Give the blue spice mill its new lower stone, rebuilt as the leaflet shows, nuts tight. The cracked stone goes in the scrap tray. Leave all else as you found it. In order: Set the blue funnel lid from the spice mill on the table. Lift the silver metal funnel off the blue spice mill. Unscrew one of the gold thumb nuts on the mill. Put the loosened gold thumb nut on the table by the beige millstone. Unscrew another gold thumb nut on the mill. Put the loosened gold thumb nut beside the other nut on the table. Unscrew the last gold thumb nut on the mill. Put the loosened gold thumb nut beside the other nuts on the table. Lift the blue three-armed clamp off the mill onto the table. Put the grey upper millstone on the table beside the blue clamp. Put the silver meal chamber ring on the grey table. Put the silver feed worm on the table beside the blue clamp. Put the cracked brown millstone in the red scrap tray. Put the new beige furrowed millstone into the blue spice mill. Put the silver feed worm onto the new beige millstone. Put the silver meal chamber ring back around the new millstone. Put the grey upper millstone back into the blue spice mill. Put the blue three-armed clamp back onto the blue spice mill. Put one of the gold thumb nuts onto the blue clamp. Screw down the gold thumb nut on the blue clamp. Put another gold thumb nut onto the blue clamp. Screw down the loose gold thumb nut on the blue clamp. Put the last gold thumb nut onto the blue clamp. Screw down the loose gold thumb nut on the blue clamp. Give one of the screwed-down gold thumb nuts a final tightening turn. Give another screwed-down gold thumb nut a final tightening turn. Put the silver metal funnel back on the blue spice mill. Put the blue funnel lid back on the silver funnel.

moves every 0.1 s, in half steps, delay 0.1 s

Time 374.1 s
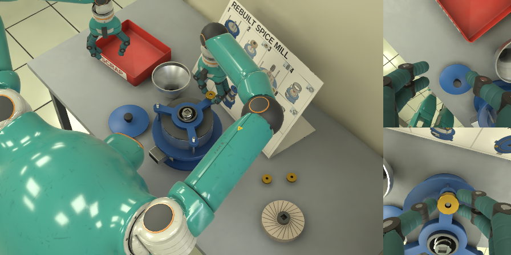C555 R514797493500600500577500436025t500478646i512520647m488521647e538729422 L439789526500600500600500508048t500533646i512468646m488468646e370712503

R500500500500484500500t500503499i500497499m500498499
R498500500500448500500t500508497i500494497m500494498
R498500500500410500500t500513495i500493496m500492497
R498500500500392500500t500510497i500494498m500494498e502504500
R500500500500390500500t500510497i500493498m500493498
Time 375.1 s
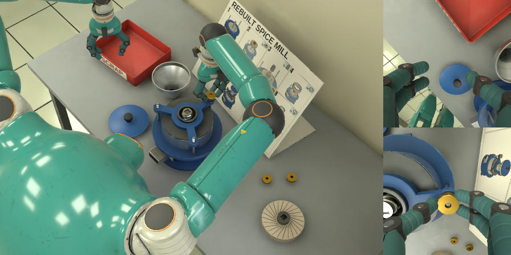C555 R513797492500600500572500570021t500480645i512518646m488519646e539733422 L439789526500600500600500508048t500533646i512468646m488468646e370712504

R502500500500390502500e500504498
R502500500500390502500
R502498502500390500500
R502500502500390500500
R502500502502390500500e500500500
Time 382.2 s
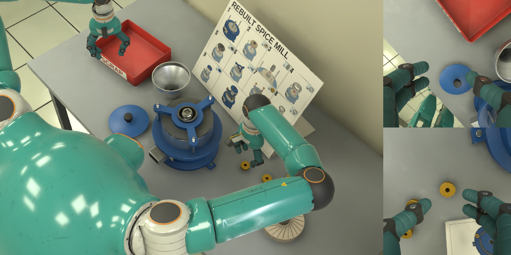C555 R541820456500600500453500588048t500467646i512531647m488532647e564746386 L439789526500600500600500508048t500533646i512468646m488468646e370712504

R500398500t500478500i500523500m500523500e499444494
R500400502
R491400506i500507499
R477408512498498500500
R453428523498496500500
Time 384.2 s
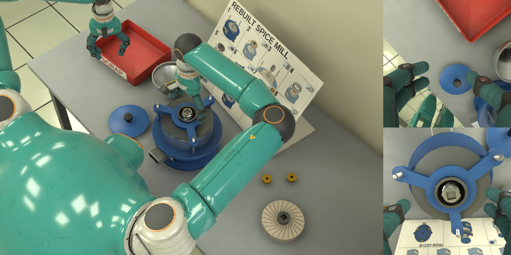C555 R497790476500600500443500582100t500441646i512558646m488558647e544730417 L439789526500600500600500508048t500533646i512468646m488468646e370712504

R497546507500498500500
R500540502
R500530500
R498522500
R500514500
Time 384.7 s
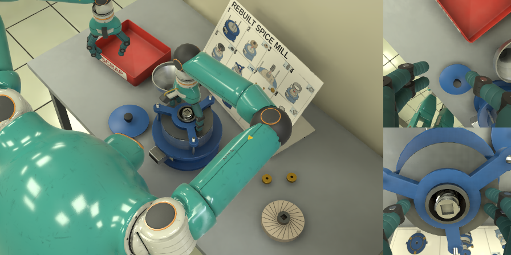C555 R497801477500600500442500582100t500441646i512558646m488558647e543735419 L439789526500600500600500508048t500533646i512468646m488468646e370712504

hold
hold
Rt500506500i500495500m500496500
hold
Ri500494500m500495500
Ri500494500m500495500
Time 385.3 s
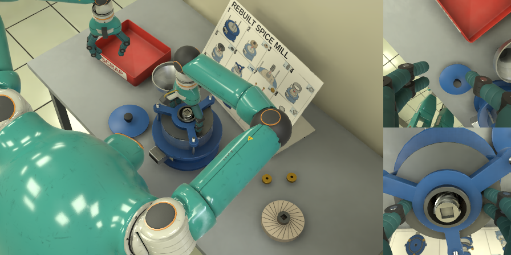C555 R497802477500600500442500582095t500445646i512555646m488558647e543736419 L439789526500600500600500508048t500533646i512468646m488468646e370712504

Ri500494500m500495500
Rt500497499i500494500m500494500
Ri500499500m500494500
Rt500497500m500494501
Rm500494500
Rm500494500
hold
Rt500513501i500491501m500492501
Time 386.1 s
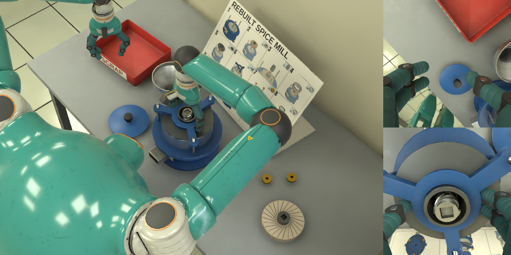C555 R497802477500600500442500582090t500443646i512551646m488550646e543736419 L439789526500600500600500508048t500533646i512468646m488468646e370712504

Rt500525499i500483500m500484500
Rt500533497i500476499m500477499
R500502498i500477498m500476498
Rt500530496i500475498m500474498
R500496500
R500484500
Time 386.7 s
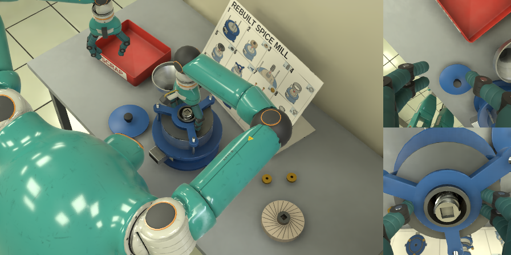C555 R497802477500600500442500582083t500449646i512549646m488549646e543736418 L439789526500600500600500508048t500533646i512468646m488468646e370712504

R500468500500500500500
R500452500
R507444497
R518436491
R541448479500502500500e525468466
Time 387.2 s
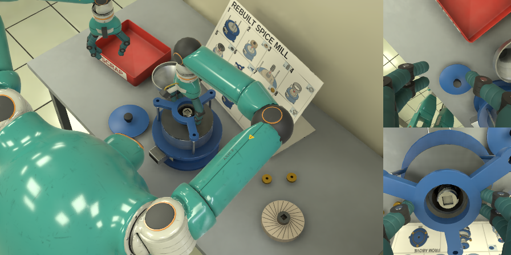C555 R497793477500600500442500582083t500449646i512548647m488549646e544731418 L439789526500600500600500508048t500533646i512468646m488468646e370712504

R570474465500504500500e541482445
R588496456500504500500e552496433
R593504453500504500500e551502428
R588510454498504500500e544508431
R588506456498504500500e538504430
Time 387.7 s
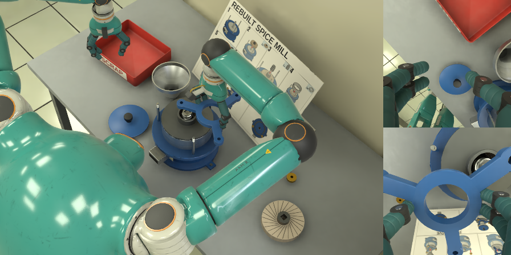C555 R516787467500600500445500583083t500449646i512548647m488549646e555728402 L439790526499600500600501508048t500533646i512468646m488468646e370712504

R588510454498504500500e534504429
R590510454500504500500e528504430
R590508454500504500500e523502431
R588512454e519504434
R586522455498504500500e516508440
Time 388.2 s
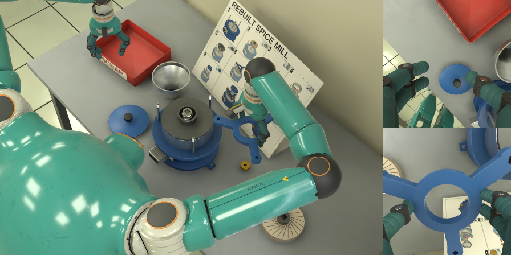C555 R542789455500600501448499585083t500449646i512548647m488549646e564729382 L439789526500600500600500508048t500533646i512468646m488468646e370712503

R590522456500506498500
R586530455
R584534457500504500500
R583538459500504500500
R583542459
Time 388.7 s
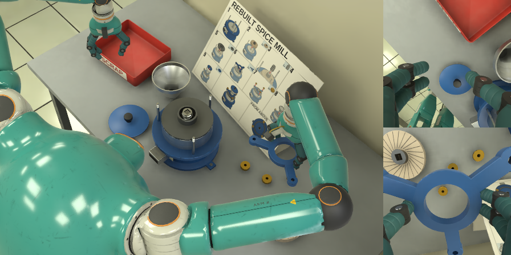C555 R563796443500600500451500587083t500449646i512548647m488549646e567732367 L439789526500600500600500508048t500533646i512468646m488468646e370712504

R581544459500504498500
R579542458e502510478
R581542459500504500500e501512484
R581542459500504500500e502518490
R581544459500504498500e501522494
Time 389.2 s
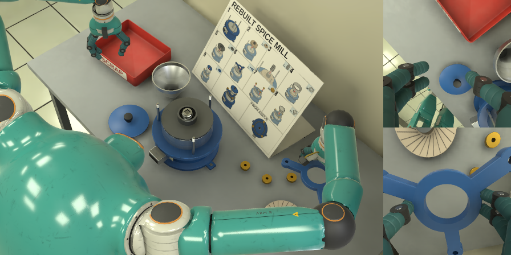C555 R589809431500600500454500589083t500449646i512548647m488549647e568737360 L439789526500600500600500508048t500533646i512468646m488468646e370712504

R581544459500504498500e502524500
R577548460
R566558466498502500500
R547558478
R520554490500502498500
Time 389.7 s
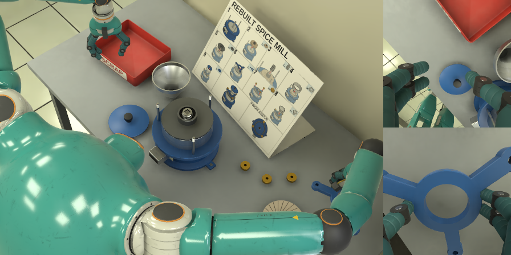C555 R610824420499600500457500590083t500449646i512548647m488549647e568745362 L439789526500600500600500508048t500533646i512468646m488468646e370712504

R503538496
R500514500
R500500502
hold
hold
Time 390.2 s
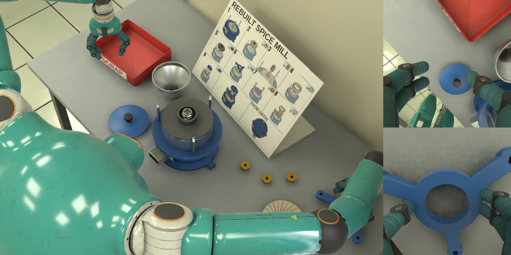C555 R613832419500600500458500591083t500449646i512548647m488549647e568750364 L439789526500600500600500508048t500533646i512468646m488468646e370712504

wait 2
R500502500
R500506500
R498510500
R500508500
R500508500
